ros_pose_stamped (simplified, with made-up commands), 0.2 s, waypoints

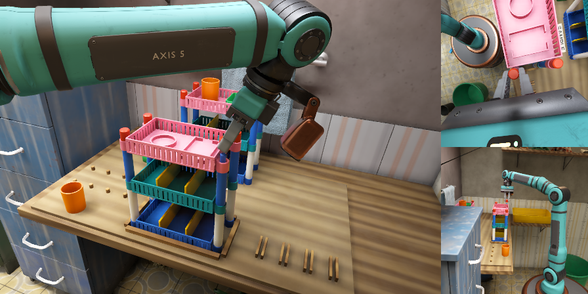R 534 -269 306, -10 39 -91, 97 25 0, 20. Camera 111 -514 563, 75 46 -48, 55 -84 5
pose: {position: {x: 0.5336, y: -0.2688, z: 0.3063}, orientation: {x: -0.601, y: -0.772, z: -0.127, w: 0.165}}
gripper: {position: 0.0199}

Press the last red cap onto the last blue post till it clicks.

pose: {position: {x: 0.5332, y: -0.2685, z: 0.3054}, orientation: {x: -0.601, y: -0.772, z: -0.127, w: 0.164}}
gripper: {position: 0.0101}
